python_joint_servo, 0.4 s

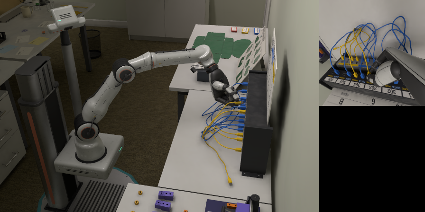R joints -31 31 62 -73 84 -121, 788 152 191, 77 -64 -5, 0 8 -100, 0, tips 22 53 176, 23 81 178, 10 64 89, -15 61 79, -32 60 72. Torso joints 237. Base. Camera 818 -1356 1144, -22 81 -55, 97 24 -3
arm.servo_j([-0.533, 0.548, 1.080, -1.272, 1.461, -2.121])
arm.gripper.move(0.000)
arm.move_thumb(0.022, 0.053, 0.176)
arm.move_index(0.023, 0.081, 0.178)
arm.move_middle(0.010, 0.064, 0.089)
arm.move_ring(-0.015, 0.061, 0.079)
arm.move_little(-0.032, 0.060, 0.072)
torso.move(0.237)
base.move(0.000, 0.000, 0.000)

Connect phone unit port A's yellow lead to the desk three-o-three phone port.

arm.servo_j([-0.532, 0.545, 1.085, -1.270, 1.447, -2.115])
arm.move_thumb(0.024, 0.072, 0.170)
arm.move_index(0.026, 0.062, 0.171)
arm.move_ring(-0.015, 0.062, 0.079)
arm.move_little(-0.031, 0.060, 0.072)
